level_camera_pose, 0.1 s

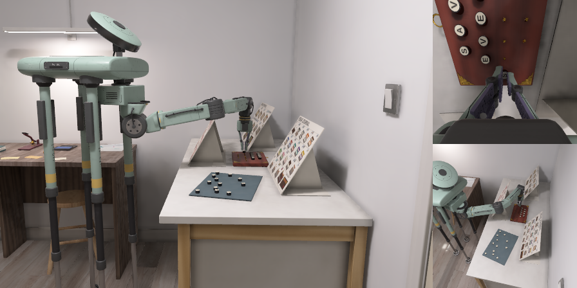R 160 405 2050, 0 100 0, -100 0 3, 8. Base. Camera 462, 0 19 98, 100 -1 0
R540601763500600500400500503008 B500500500

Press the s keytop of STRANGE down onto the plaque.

R540601763500600500400500502007
